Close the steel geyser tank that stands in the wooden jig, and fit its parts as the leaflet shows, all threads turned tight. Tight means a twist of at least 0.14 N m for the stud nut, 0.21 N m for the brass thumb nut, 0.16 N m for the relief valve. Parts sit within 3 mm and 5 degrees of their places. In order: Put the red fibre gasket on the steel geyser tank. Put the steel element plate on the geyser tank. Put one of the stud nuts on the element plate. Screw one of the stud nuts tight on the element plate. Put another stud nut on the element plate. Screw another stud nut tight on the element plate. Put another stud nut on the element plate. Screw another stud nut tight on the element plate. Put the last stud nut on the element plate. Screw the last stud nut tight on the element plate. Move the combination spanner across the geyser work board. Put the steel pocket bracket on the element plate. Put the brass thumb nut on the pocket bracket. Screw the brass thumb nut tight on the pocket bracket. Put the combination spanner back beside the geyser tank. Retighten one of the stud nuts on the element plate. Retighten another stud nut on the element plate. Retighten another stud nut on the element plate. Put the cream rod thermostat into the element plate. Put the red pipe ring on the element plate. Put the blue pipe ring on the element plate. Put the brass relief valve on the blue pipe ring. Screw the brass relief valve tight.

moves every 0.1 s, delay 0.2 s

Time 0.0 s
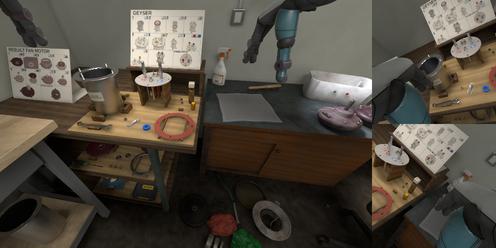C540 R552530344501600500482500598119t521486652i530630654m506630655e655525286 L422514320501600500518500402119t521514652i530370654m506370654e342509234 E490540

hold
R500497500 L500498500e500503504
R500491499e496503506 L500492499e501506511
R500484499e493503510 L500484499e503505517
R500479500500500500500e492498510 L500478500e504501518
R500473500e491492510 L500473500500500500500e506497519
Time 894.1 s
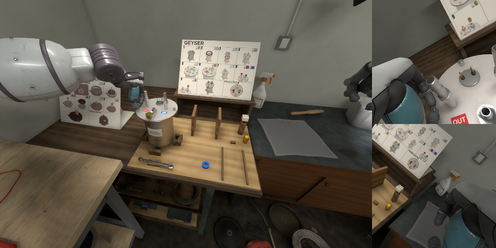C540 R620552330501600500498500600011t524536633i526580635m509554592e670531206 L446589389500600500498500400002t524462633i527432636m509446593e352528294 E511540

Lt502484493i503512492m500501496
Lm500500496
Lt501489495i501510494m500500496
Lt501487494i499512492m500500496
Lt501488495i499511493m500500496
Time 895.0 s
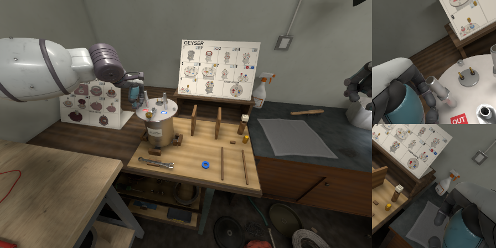C540 R620552330501600500498500600011t524536633i526580635m509554592e670531206 L447589389500600500495500400000t523459633i527431636m509446583e351528293 E511540

L502501501500519500500
L502501501500519500500
L502501501500518500500e498500496
L502501501500512499500
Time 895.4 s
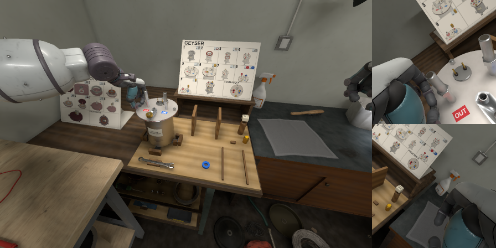C540 R620552330501600500498500600011t524536633i526580635m509554592e670531206 L447589389500600500473500404000t525459633i529432635m509445579e350530291 E511540

hold
hold
hold
L502501501500506501500
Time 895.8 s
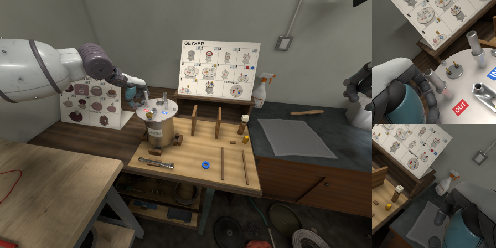C540 R620552330501600500498500600011t524536633i526580635m509554592e670532206 L447589389500600501457501410000t526459633i529432635m509445579e349530290 E511540

L502501501500511501500
L502501501500508500500
hold
L501502500
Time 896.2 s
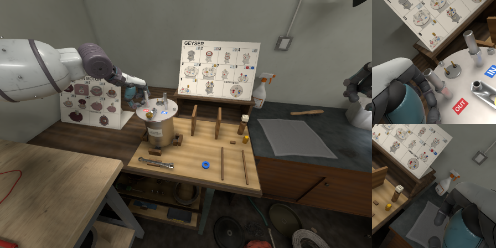C540 R620552330501600500498500600011t524536633i526580635m509554592e670532206 L447589389500600501451500413001t526459633i529432635m509445579e349530290 E511540

hold
L501502501499502500500
L501502500499505500500
L501502500500508500500
L501502500500507500500
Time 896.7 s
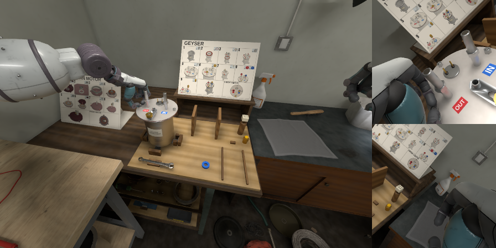C540 R620552330501600500498500600011t524536633i526580635m509554592e670532206 L447589389500600500447500415001t526460633i529432635m509445579e349531290 E511540

hold
hold
L501502500500505500500
L501502500500508500500
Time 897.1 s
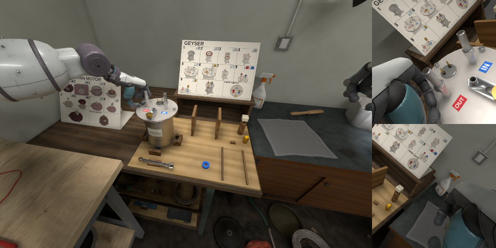C540 R620552330501600500498500600011t524536633i526580635m509554592e670532206 L447589389500600500442500419001t527460634i529431635m509445579e349531290 E511540

L501502500500507500500
L501502500
hold
hold
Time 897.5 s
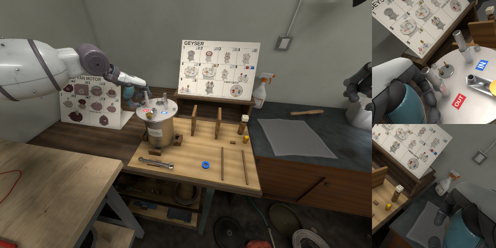C540 R620552330501600500498500600011t524536633i526580635m509554592e670532206 L447589389500600500435501424001t527460634i529431635m509445579e349531290 E511540

L501502500500505500500
L501502500500508500500
L501502500500507500500e501498503
hold
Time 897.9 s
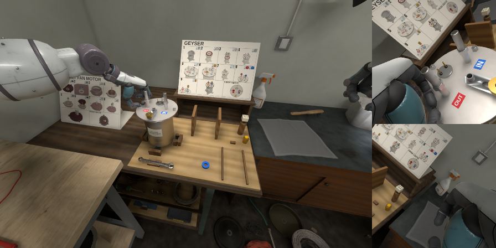C540 R620552330501600500498500600011t524536633i526580635m509554592e670532206 L447589389500600501431501427001t527460634i529431635m509445579e349532290 E511540

L501502500
hold
hold
L501502500499504501500
L501502500499508501500
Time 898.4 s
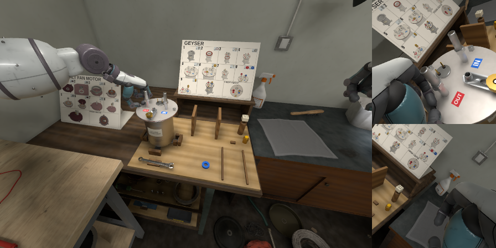C540 R620552330501600500498500600011t524536633i526580635m509554592e670532206 L448589389501600501429501429001t527460634i529431635m509445579e349531290 E511540

L501502500500507500500
hold
L501502500t498484492m500499499
hold
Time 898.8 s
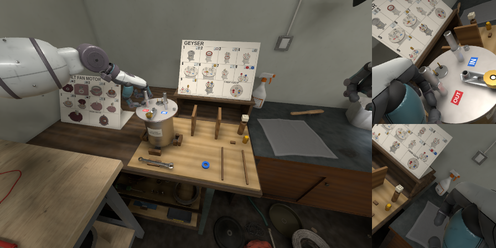C540 R620552330501600500498500600011t524536633i526580635m509554592e670532206 L448589389500600500424501435001t527460634i529431635m509445579e349531291 E511540

L500500500
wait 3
Lt498487493i501513492
L501501500t499494497i500505497
L501502501t501500500i501500500
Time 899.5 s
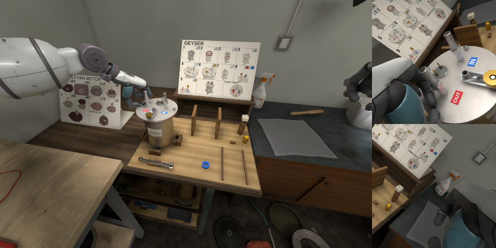C540 R620552330501600500498500600011t524536633i526580635m509554592e670531206 L448589389500600500424500435002t526460634i529431636m509444578e349531291 E511540

L500502501t501501500i501499500
hold
Lt500502500i500498500
Lt500503500i500497500
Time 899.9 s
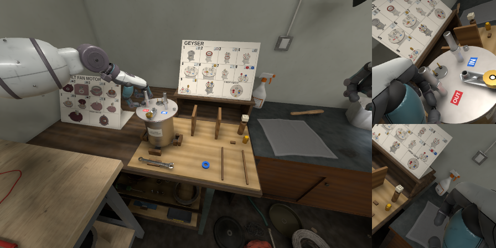C540 R620552330501600500498500600011t524536633i526580635m509554592e670532206 L448589389500600500424500435003t526461633i528431635m509444578e350531291 E511540

Lt500506501i500492500m500501503
Lt499508502i499491500m500501507
Lt498503500i498493500m500500507
Lt498499499m500500508
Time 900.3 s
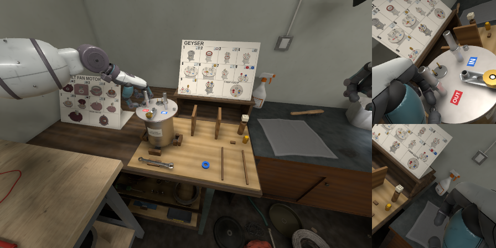C540 R620552330501600500498500600011t524536633i526580635m509554592e670531206 L448589389500600500424500435011t526466634i528425635m509445580e350532291 E511540

Lt499496499m500500507
Lm500501506
Lt500498500
hold
